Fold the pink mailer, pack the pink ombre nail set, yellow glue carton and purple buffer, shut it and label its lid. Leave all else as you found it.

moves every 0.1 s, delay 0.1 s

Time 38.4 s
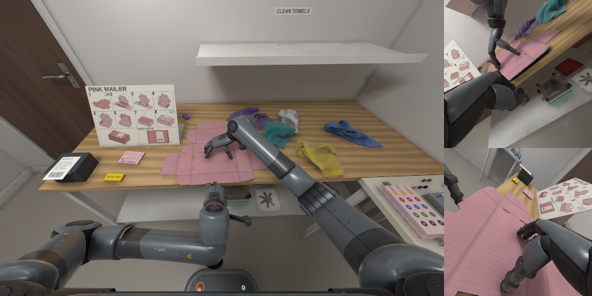C546 R495638368497600502401497510096t516487622i529606623m506608625r482607621e567599293 L497641310499599513508513401000t539439603i525456565m506460565r481382617e411608270 E500546

R501513498 L498479525503501500500r498484490
Rm500500501 L498486527r498485489
L497492526r498486489
Rt502501500m500499501 L498495518r499487489
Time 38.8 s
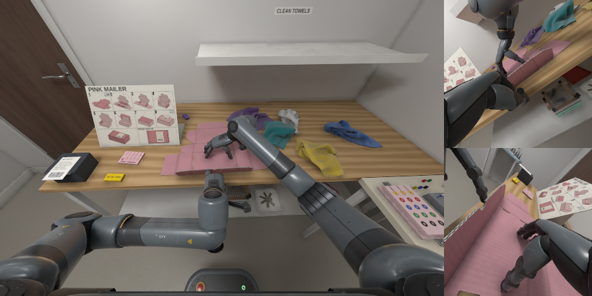C546 R496638367497600502401497510096t516487622i529606623m506609625r482607621e567599292 L497634319499599517508517402000t539439603i525456565m506460565r480371611e411605274 E500546

Rt503500500 Lr499490493
Rm500498501 Lr500497498
Lr500503503
hold
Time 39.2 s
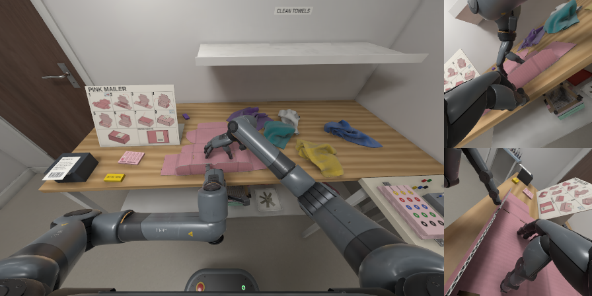C546 R496638367497600502401497510096t516487622i529606623m506609624r482607621e568599293 L497633322499598518508518402000t539439603i525456565m506460565r479365606e411604275 E500546

Rm500497501
hold
Rt503501500
Rm500496501 Lr500500501
Rt503502501m500496502
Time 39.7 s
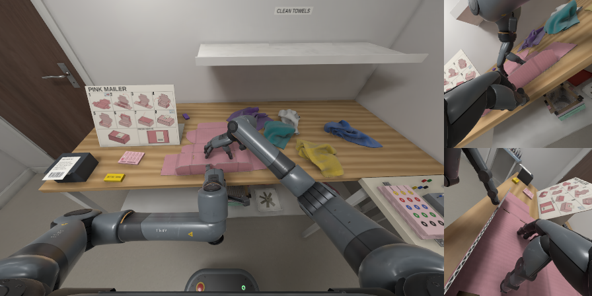C546 R496638367497600502401497510096t516487621i529606623m506609624r482607621e567599293 L497632322499598518508518402000t539439603i525456565m506460565r479368609e411604275 E500546

Rt504503501 Lr500501500
Rt504504501m500495502 Lr500501500
Rt504505501m500495502
hold
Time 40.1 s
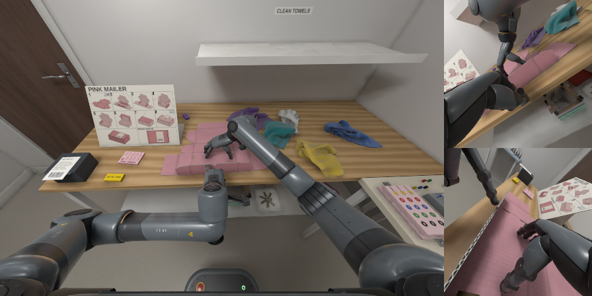C546 R496638367497600502401497510096t517487621i529606623m506609624r482607621e567599293 L497632322499598518508518402000t539439603i525456565m506460565r480369610e411604275 E500546

Rt503505501m500494502
Rt503505501
Rt502505501m500493503
Rt502504501m500492503 L499504510
Rt501503500 L498508523499500500500
Rm500492502 L498513531r500500501e501494508
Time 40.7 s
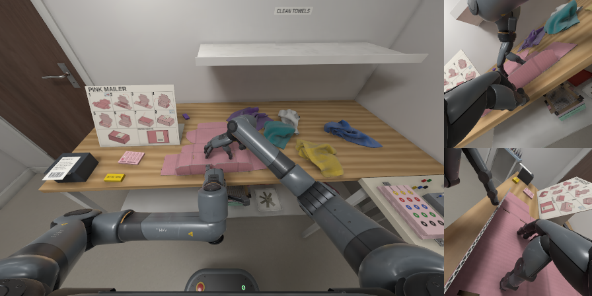C546 R496638367498600502401498510096t519489622i529606623m506609624r482607621e567599293 L496633323499598519508519402000t539439603i525456565m506460565r480369610e411604275 E500546

Rt501503501m500491502 L498517530
L498519523
Rt500504501 L499519513
Rm500491502 L498519508
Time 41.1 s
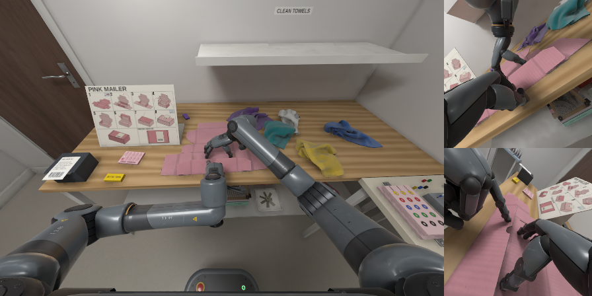C546 R496638368498600502401497511096t518489621i529606623m506608624r482607621e568599293 L496638334498598519508519402000t539439603i525456565m506460565r480370612e411602278 E500546

hold
L498505503
L499492497
Rt501503501 L500482488e497497501
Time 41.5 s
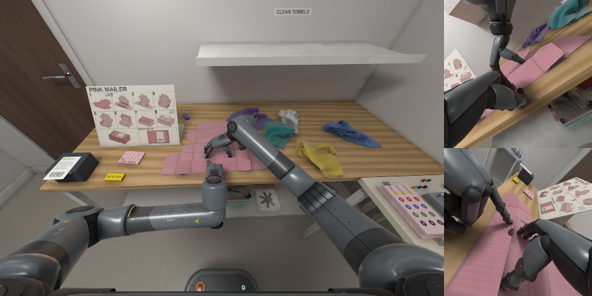C546 R495638368498600502401498510096t517490622i529606623m506607624r482607621e567599293 L496640334497598522509522403000t539439603i525456565m506460565r479367609e412603277 E500546

L501478478e497498500
R502513500498500497500 L501476477494500499500e500499501
Rm500493503 L501472485490500499500r500501500e505499505
L501471495488500499500e508498509
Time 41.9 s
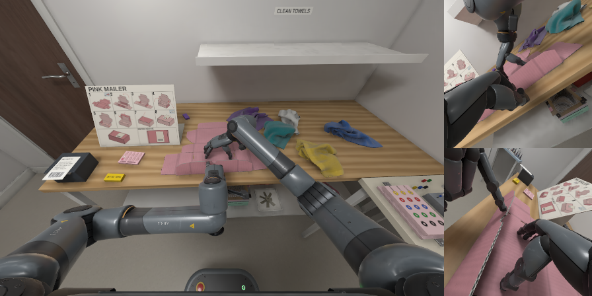C546 R495638367497600502401497510096t518489622i529606623m506606624r482607621e567599293 L496631326498599517509517402000t539439603i525456565m506460565r480369611e411602277 E500546

L500474502488500499500
Rt499503500 L500481504490500499500
Rm500494502 L500492503
Lr500500501
